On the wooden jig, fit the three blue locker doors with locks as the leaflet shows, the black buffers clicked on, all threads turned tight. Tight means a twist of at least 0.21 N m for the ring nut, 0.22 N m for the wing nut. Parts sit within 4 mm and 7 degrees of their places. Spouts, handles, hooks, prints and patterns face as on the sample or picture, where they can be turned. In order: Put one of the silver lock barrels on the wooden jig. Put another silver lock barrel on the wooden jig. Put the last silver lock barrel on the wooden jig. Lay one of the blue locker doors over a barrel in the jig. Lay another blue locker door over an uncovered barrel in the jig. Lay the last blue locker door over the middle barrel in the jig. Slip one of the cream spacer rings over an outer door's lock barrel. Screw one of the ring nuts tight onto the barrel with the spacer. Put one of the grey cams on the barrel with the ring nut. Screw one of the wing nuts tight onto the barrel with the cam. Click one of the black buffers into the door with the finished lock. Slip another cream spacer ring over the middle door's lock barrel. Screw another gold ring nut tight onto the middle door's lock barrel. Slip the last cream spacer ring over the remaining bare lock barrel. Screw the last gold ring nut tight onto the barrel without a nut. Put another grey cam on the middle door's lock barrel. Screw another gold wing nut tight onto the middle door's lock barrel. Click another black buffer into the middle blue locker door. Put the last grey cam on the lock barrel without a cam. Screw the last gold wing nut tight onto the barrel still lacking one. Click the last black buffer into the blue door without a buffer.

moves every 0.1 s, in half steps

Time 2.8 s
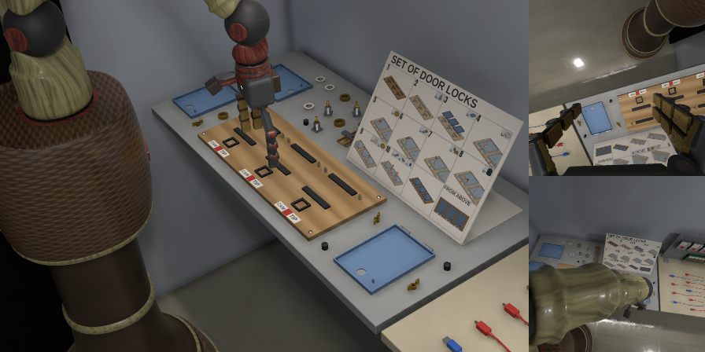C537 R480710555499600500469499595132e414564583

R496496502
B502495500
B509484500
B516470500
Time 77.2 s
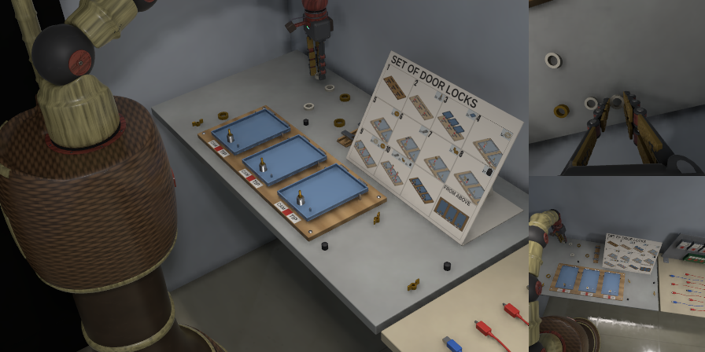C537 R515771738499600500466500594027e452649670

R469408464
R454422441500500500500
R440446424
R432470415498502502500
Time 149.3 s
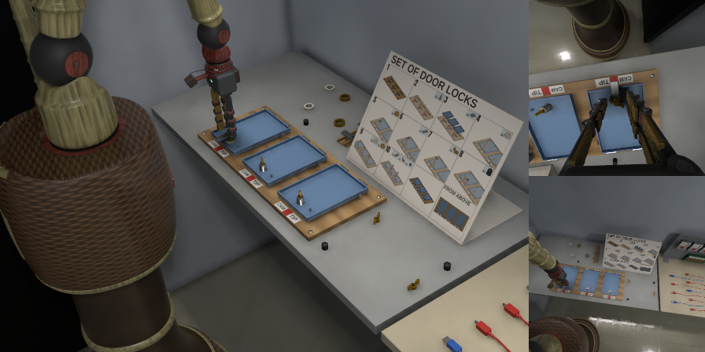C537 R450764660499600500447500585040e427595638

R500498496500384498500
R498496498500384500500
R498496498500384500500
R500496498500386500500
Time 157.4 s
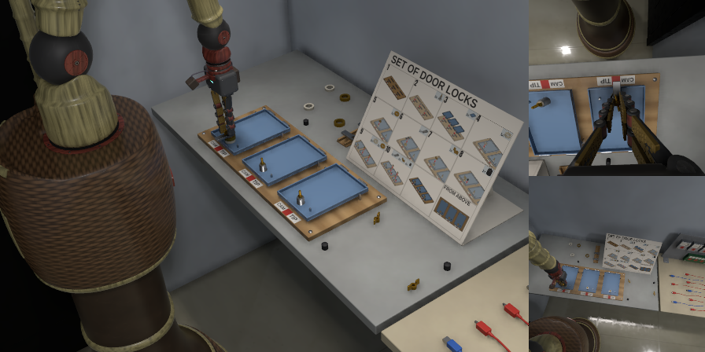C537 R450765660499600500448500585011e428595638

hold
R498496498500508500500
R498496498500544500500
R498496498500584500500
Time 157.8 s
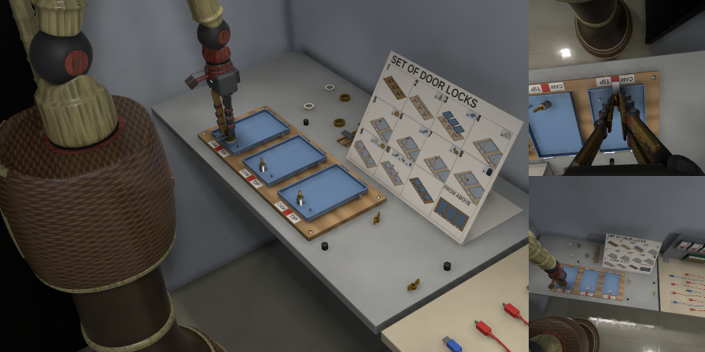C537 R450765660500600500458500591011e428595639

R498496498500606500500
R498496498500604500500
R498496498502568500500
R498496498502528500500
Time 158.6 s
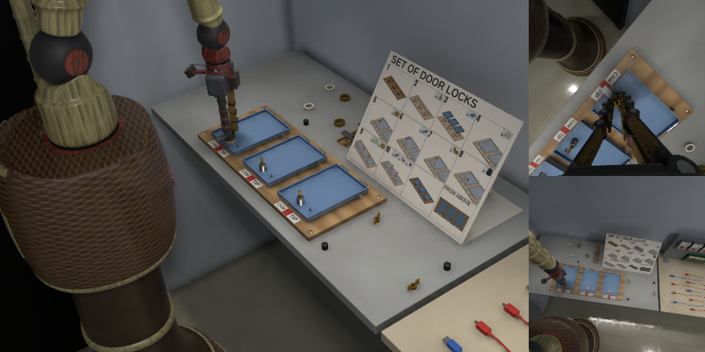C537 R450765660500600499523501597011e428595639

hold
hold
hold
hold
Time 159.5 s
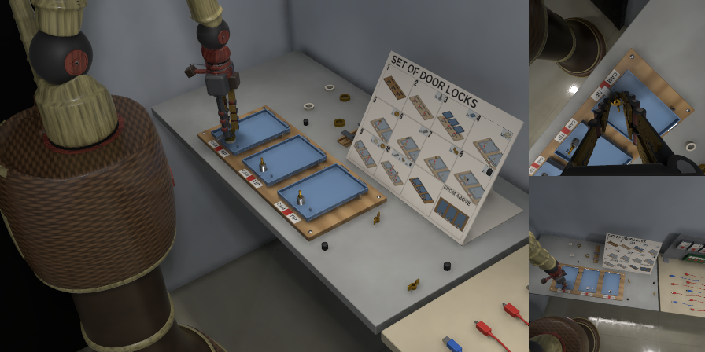C537 R450765660500600499524501597026e428595639

R502470500
R523454506502502500500
R545446515502508500500
R574456529500524500500
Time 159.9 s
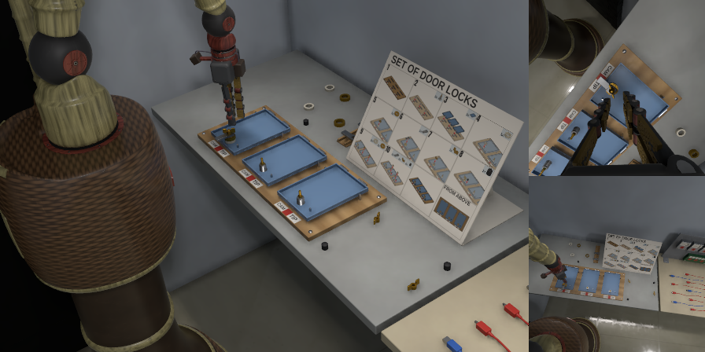C537 R456755662500600500528500596026e426590635

R593474537500538500500
R603490541500546500500
R603494541500548500500
R601496539500550500500
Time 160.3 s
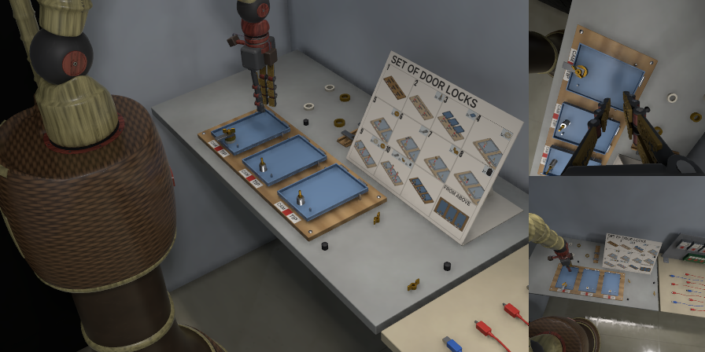C537 R478754672499600500558501581026e434594637

R599500539500550498500
R597514535500550498500
R589532534502548498500
R568554527502540498500
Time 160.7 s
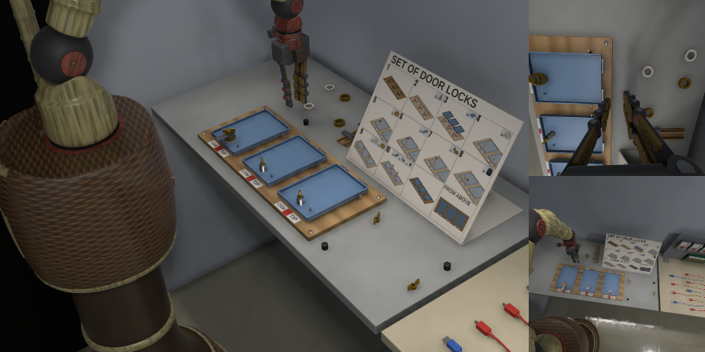C537 R498759679499600500583501556026e445604641

R545566517502528498500
R521558507502516498500
R504536502
R498514498
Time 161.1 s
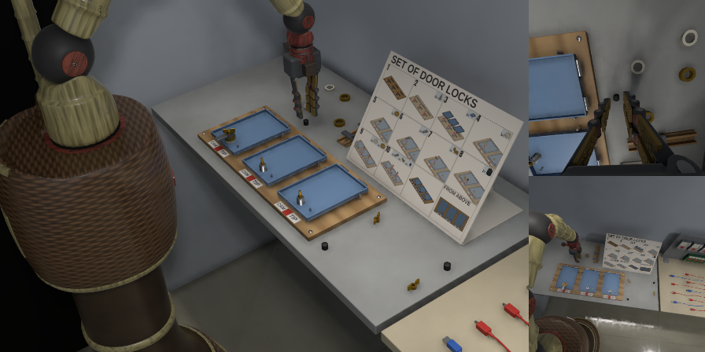C537 R502770681499600500588501547026e452615644

hold
hold
R498498498
hold
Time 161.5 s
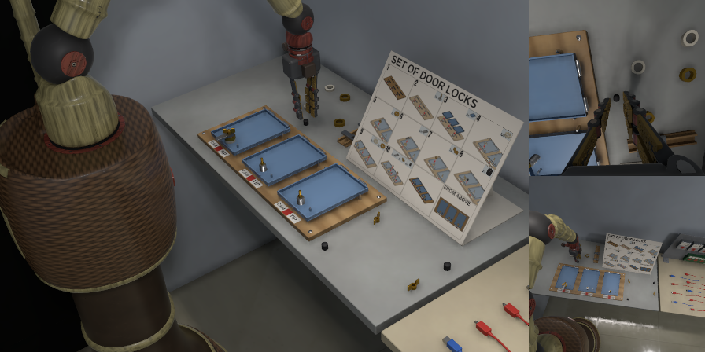C537 R502770681500600500588500547026e452616644

hold
R498506498
R496514498
R496516498498500500500
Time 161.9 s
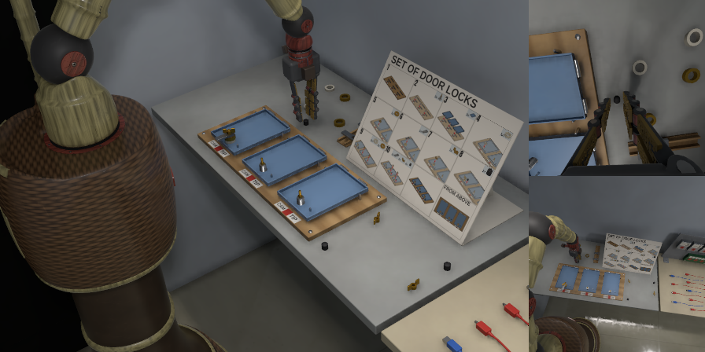C537 R502773681499600500588500547026e452617645

R500512498
R500508498
R498504496
hold
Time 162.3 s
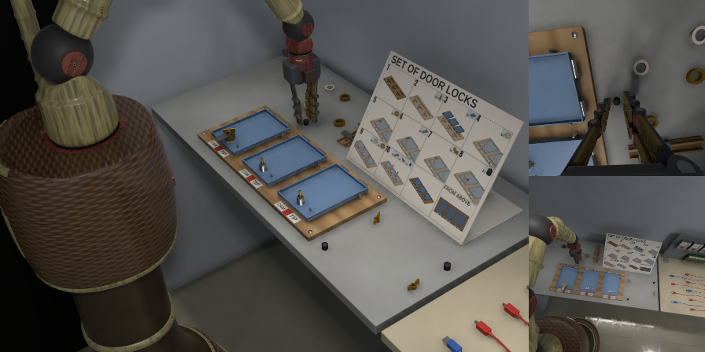C537 R502775681499600499588501547026e453619646

hold
R500496498502500500474
hold
hold
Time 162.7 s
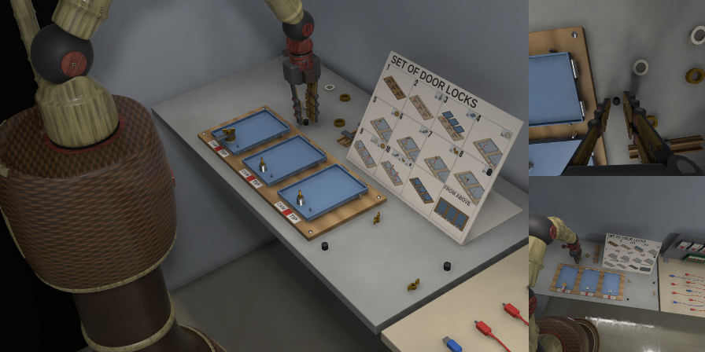C537 R502775681500600500588500547026e453619645

hold
hold
hold
hold
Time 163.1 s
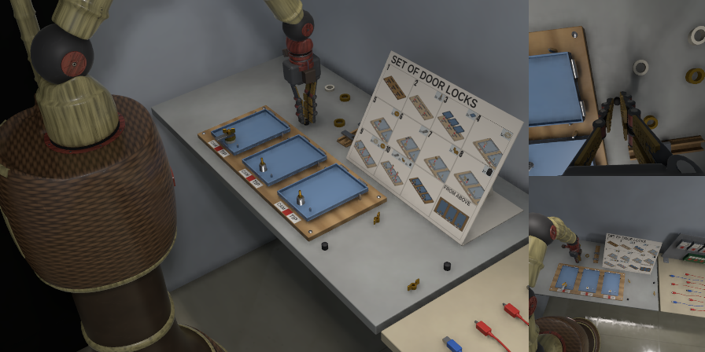C537 R502775681500600500588500547013e453619645

hold
hold
hold
hold
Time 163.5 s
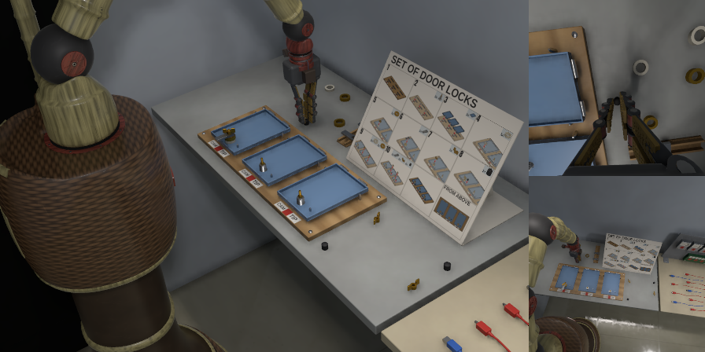C537 R502775681499600500588500547012e453619645

hold
R498482498
R496464496
R489436493
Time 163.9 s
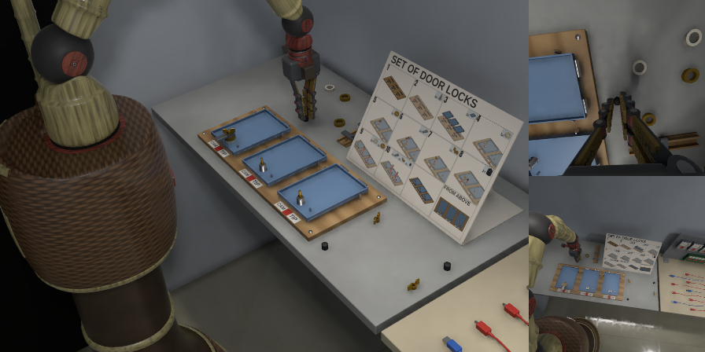C537 R502771681500600500588500547012e452617645

R479416485
R458410471500502500500
R433424457498506500500
R414450444498506502500
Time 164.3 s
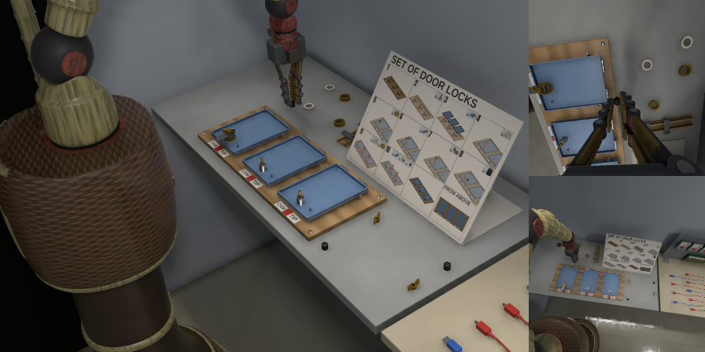C537 R491754675501600500589499545012e443601639

R405474439498506502500
R401492435498506502500
R401498435500506502500
R401506435500506502500
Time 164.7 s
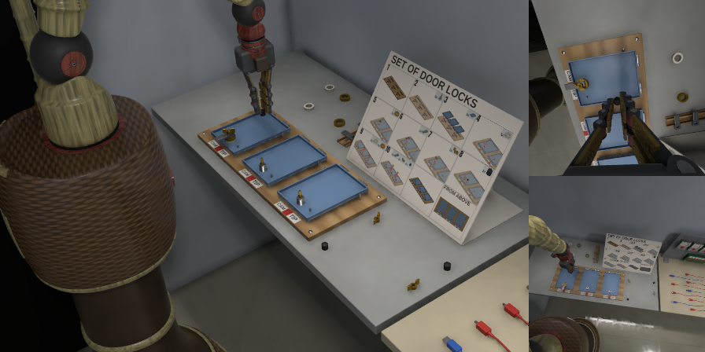C537 R471753662500600500591500542012e433591632

R405518437500506502500
R420538448498506502500
R439554460
R464552477500502500500
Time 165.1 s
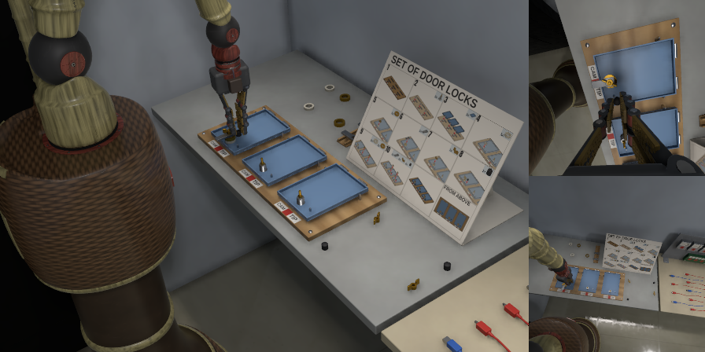C537 R456762652499600499592501538012e430592632

R485538489
R496518496
hold
hold
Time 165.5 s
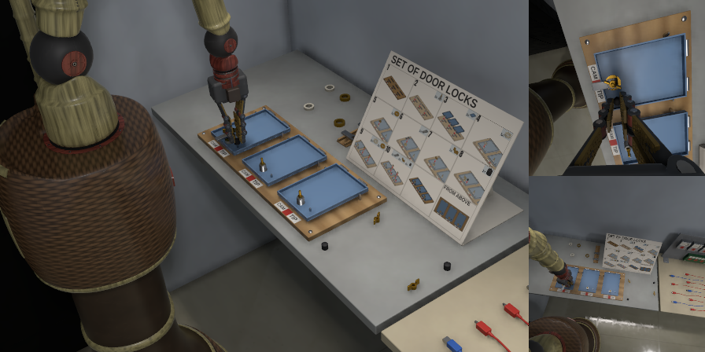C537 R455766652500600500592500538012e432596633

hold
R500498498
R502502498
R500502498
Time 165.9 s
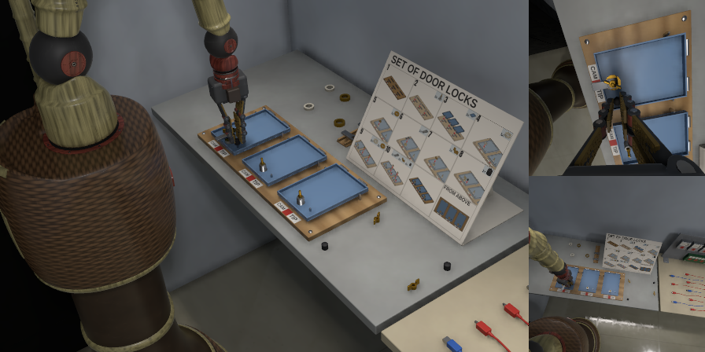C537 R455766652500600500592500538012e432596633

R498502498
R498502498
R500504496
hold
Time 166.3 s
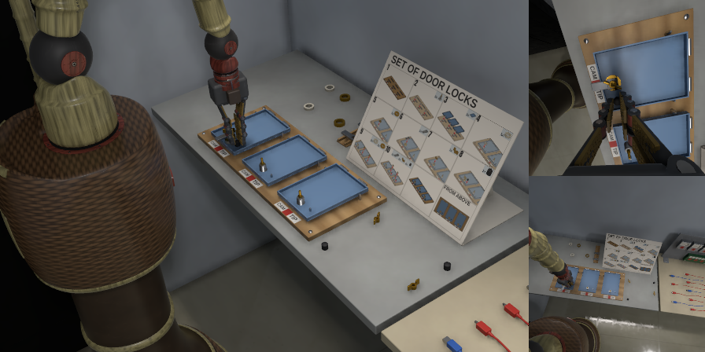C537 R455767651500600500592500538012e433597634

hold
hold
R498500498
R498502498
R498504498
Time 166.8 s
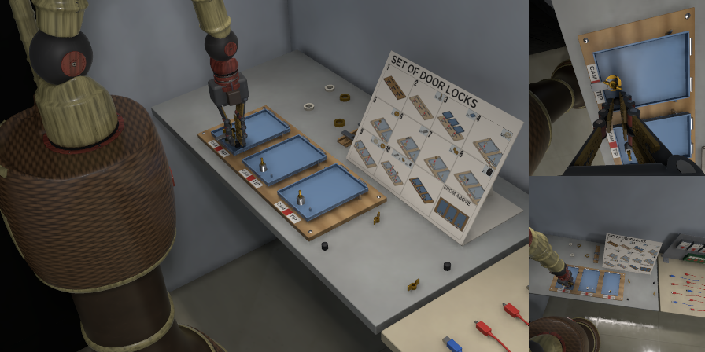C537 R455768651500600500592500538012e433598634

R500502498
hold
hold
R498502498
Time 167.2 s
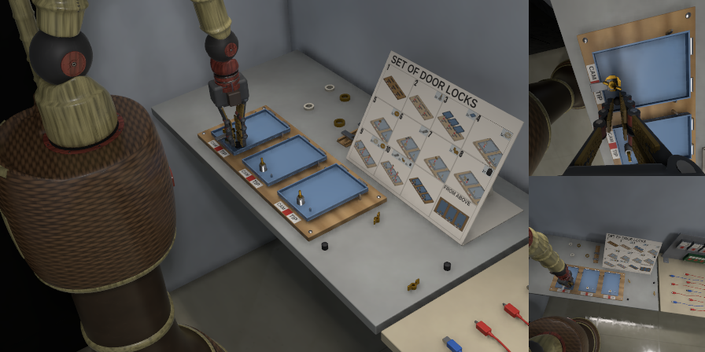C537 R455769651500600500592500538012e434598634

R498506498
R498510500
R498512500
R498512500
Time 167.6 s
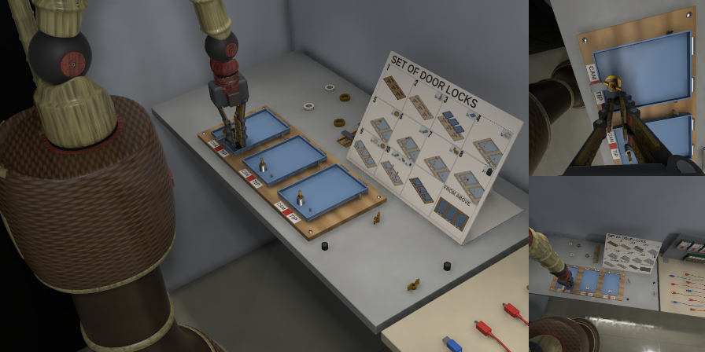C537 R455769651500600500593500538012e434599635

hold
hold
R500508500
R500504498
R498500498
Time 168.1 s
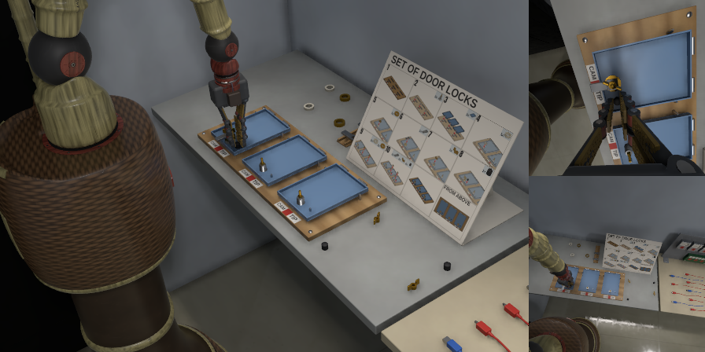C537 R455769651499600499592501538012e434599635

R498496498
R498494498
R498492498
hold
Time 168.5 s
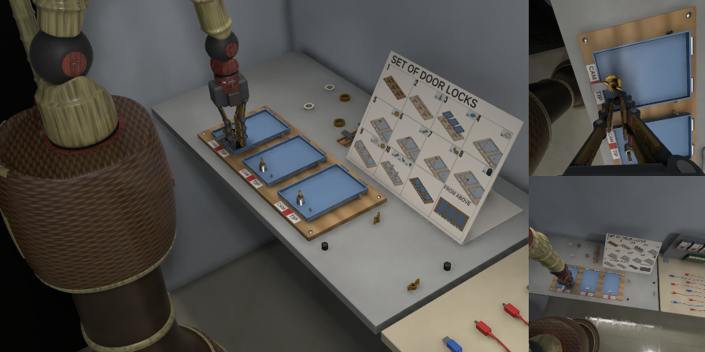C537 R455769651500600500592500538012e434598635

hold
hold
R500498498
R500500498500500500510
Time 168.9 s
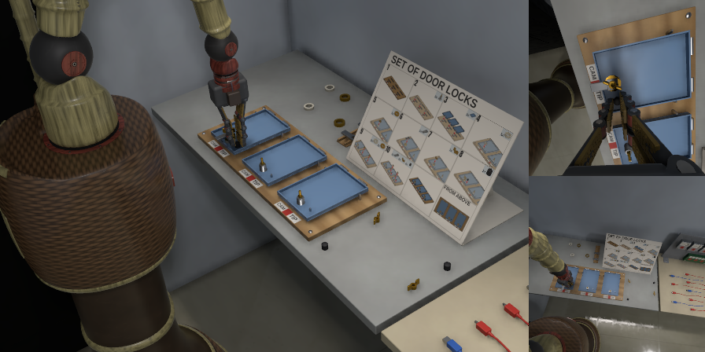C537 R455769652500600500592500538012e434598635

hold
R498498498
hold
hold
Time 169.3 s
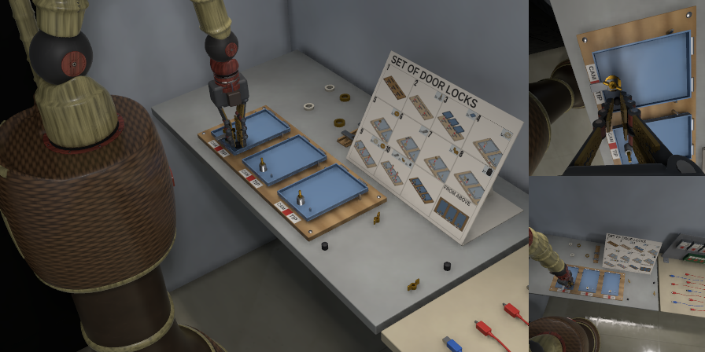C537 R455769652500600499592500538016e434599635

hold
hold
hold
R500484496
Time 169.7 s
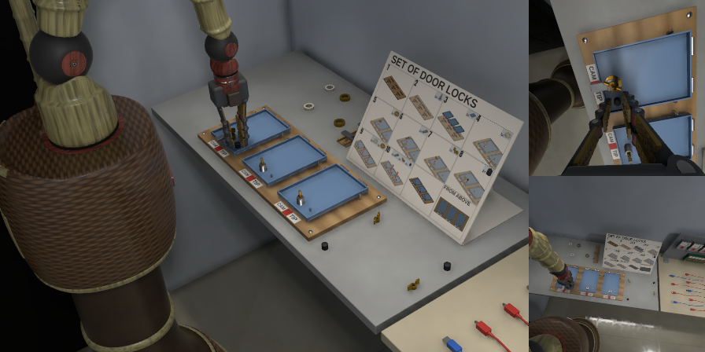C537 R455769652500600499592500538022e434599635

R500470498502500502521
R504446504
R513430511500502500500
R534436534500508500500
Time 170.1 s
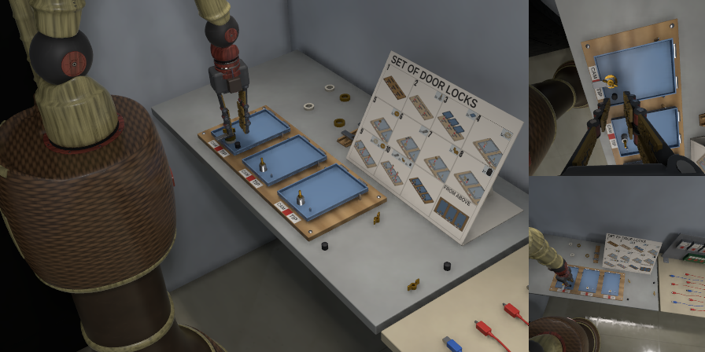C537 R457758653500600500593500537031e429591631

R556456558500516500500
R573478573498526500500
R578490577498534500500
R576494575500538500500
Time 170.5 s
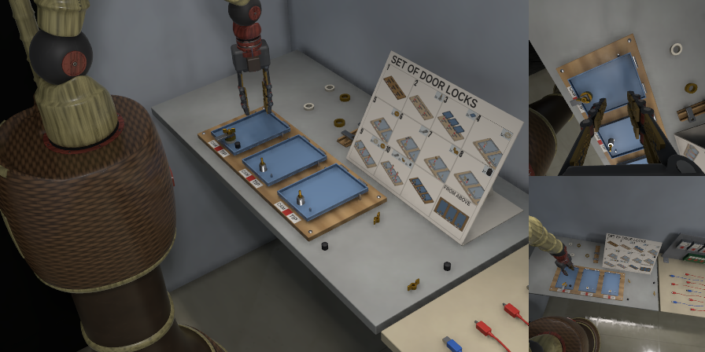C537 R472754669499600499598501517043e432592635

R573494573502540500500
R573494571502540498500
R573496571502540498500
R573498573502538498500
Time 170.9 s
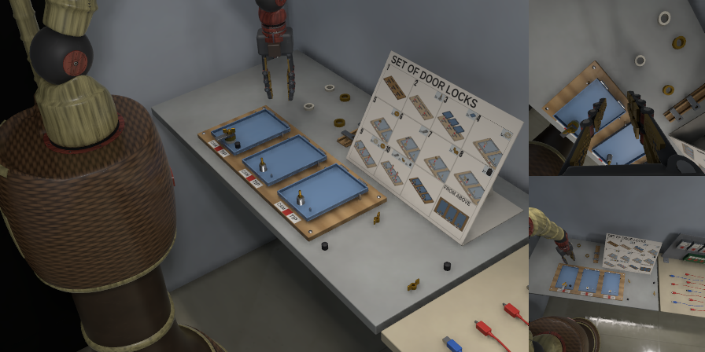C537 R488754684499600499599501488043e439600642

R573504573502538500500
R569520569502538500500
R563540562502536498500
R545560545502528498500
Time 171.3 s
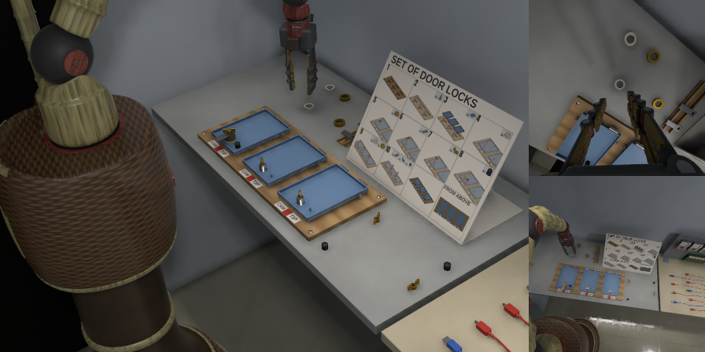C537 R502760699499600499593501463043e447613650

R528566528502518498500
R511554511502510498500
R502534500
R498514496
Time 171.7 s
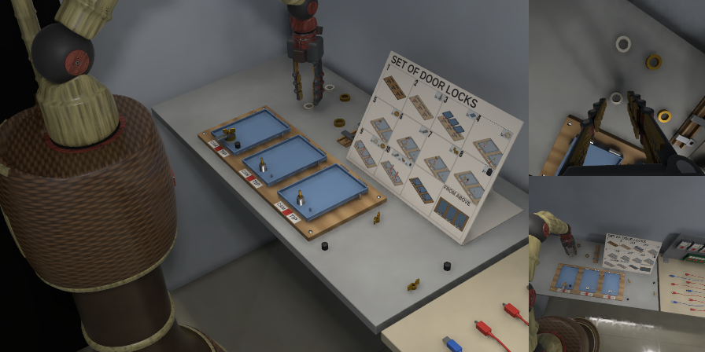C537 R505771702499600499590501456043e451624654

hold
hold
R498506498
R498518500
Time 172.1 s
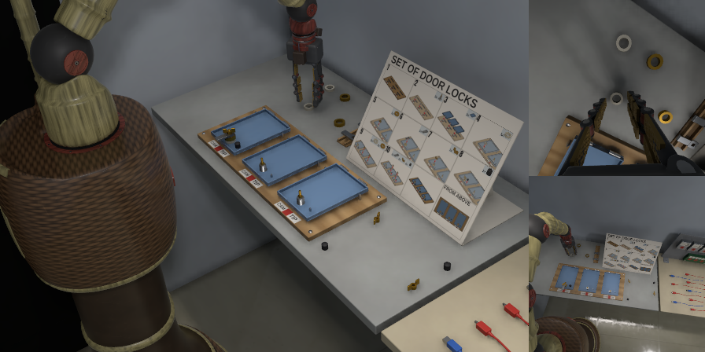C537 R505773702499600500590501457043e451625655

R498522500
R500516500
R500508498
R498504496
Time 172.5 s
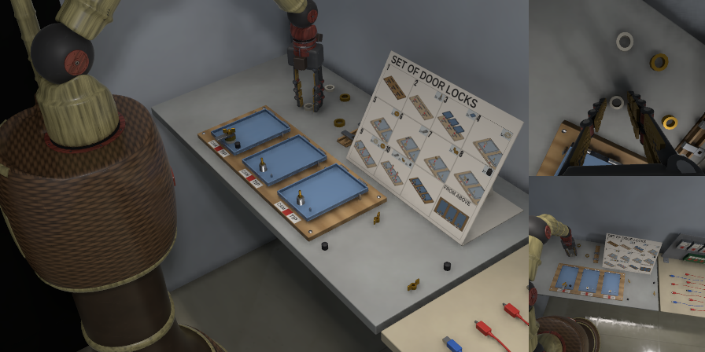C537 R505776702499600500590501457043e452628656

hold
hold
R498496498500500498460
R498496498500500498460
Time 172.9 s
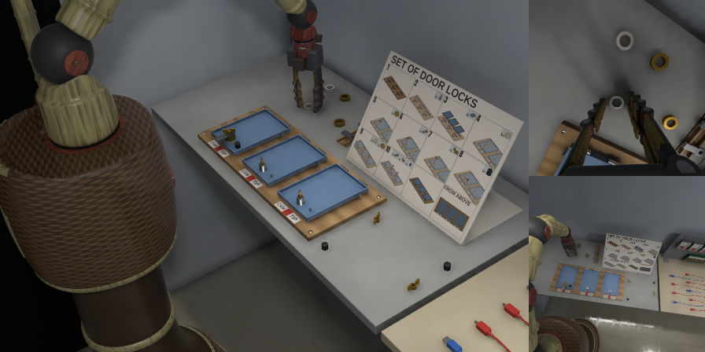C537 R505777702500600500590500457043e452628656

R498496498500500500460
hold
hold
R500496496502500500460
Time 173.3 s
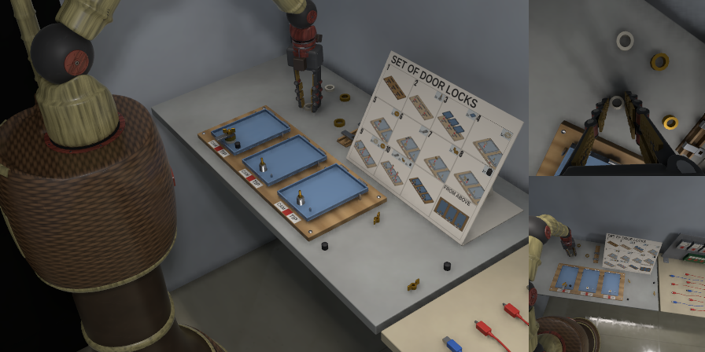C537 R505777702500600500590500457029e452628656

hold
hold
hold
hold
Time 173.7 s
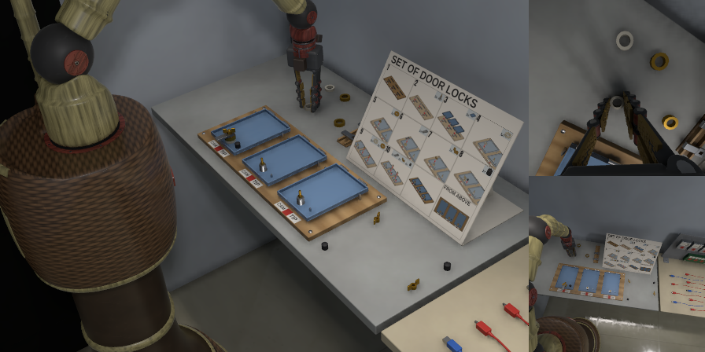C537 R505777702500600500590500457027e452628655

hold
R498496498
hold
hold
R498484498
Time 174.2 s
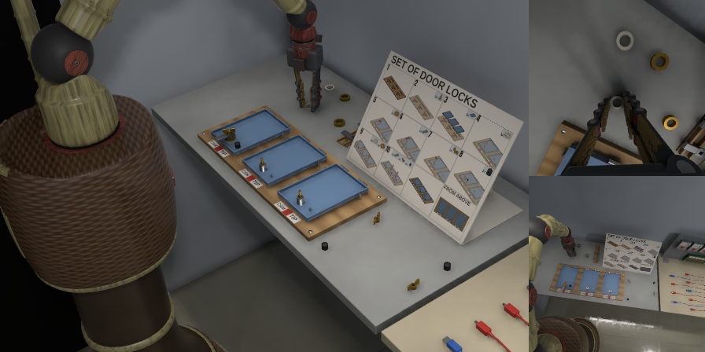C537 R505777702500600500590500457027e452628655

R498470496
R497442492
R493424482
R485414463498502500500
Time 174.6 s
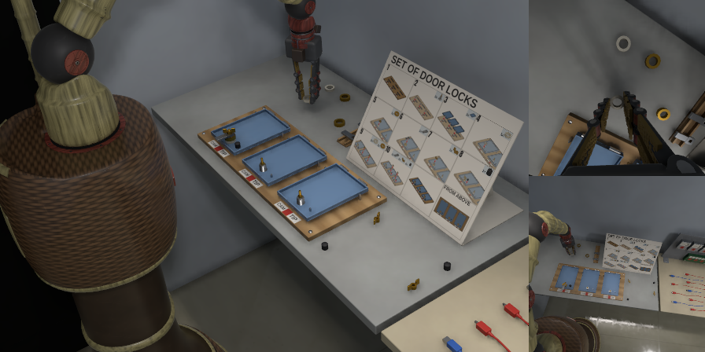C537 R505767701500600501590500457027e450620653

R474422440498506500500
R466444420500510502500
R461466407500512502500
R459486401498512502500
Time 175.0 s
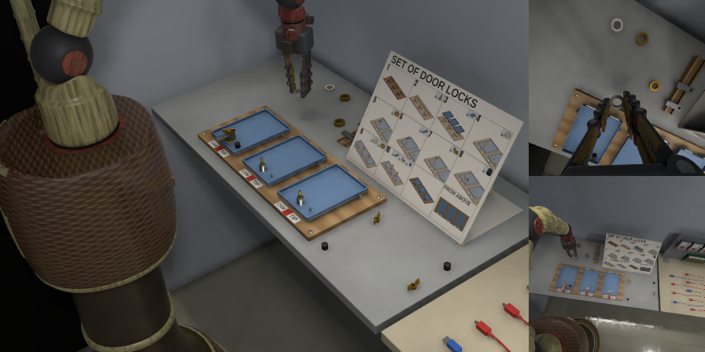C537 R499756688500600501588500452027e445605643

R459494399498512502500
R457498399498512502500
R457498399498512500500
R457498399498512500500
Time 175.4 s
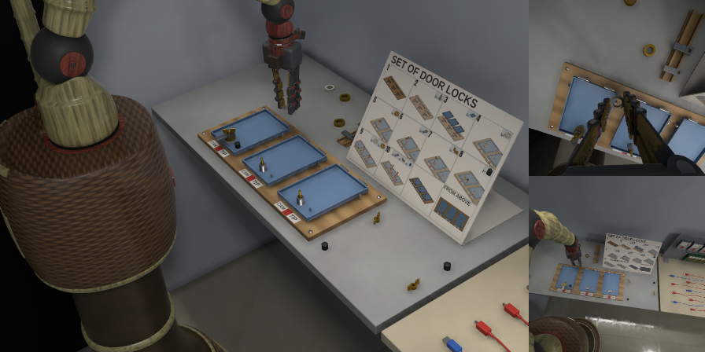C537 R489755665500600501583501444027e442597633

R459498399498514500500
R459498399498514500500
R457498399498512500500
R457502401500512500500
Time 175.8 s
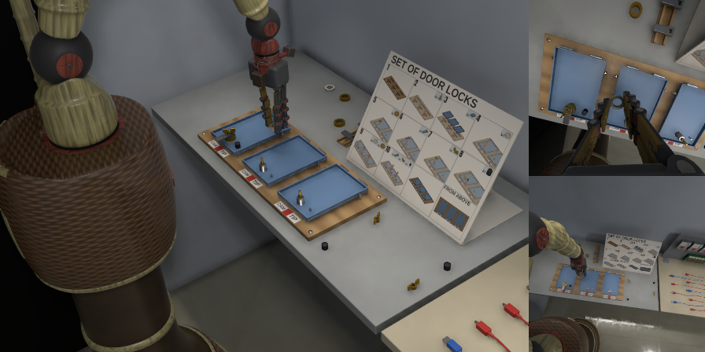C537 R481755644500600500577500436027e439592622

R459510403500512500500
R466524414498508500500
R471534430498504500500
R483536459498502500500
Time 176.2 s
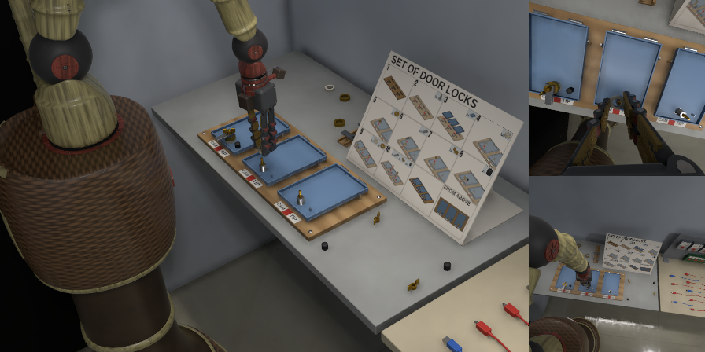C537 R473760627500600501573501432027e440592614

R491528481
R498514494
R498502498500500500500
hold
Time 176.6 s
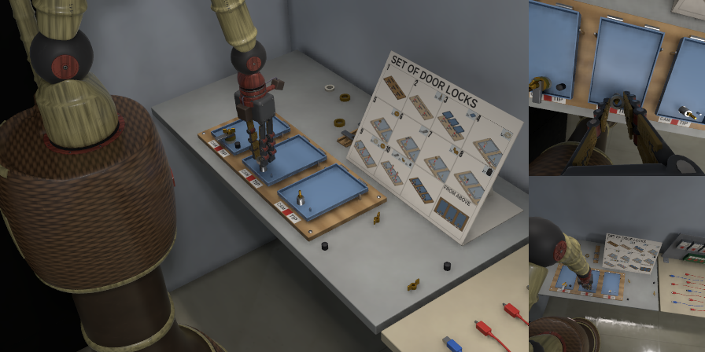C537 R473764624500600500573500431027e442595613

hold
R500504498
R500512498
R500514498
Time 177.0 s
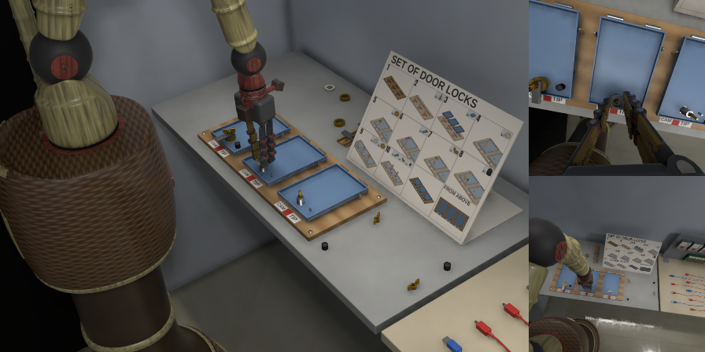C537 R472765625499600500572500431027e443596614

R500510498
R498512498
R498516498
R498516498
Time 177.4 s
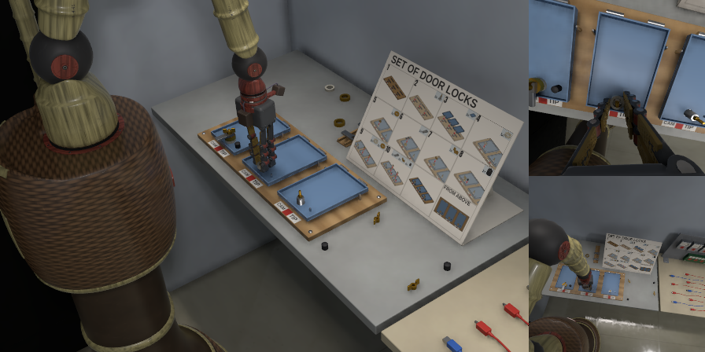C537 R472769625499600500572500431027e445599615

R500512498
R500508498
R498504496
R498500496
